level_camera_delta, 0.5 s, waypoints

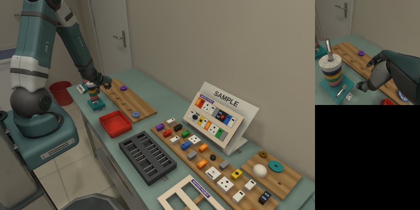R -329 578 977, -29 92 27, 68 0 74, 38, tips 15 11 125, 15 83 126, 6 43 74. Base. Camera 718, -1 58 81, 100 1 0

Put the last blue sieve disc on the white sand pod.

R672567409500548500501t500500500i500500500m500500499
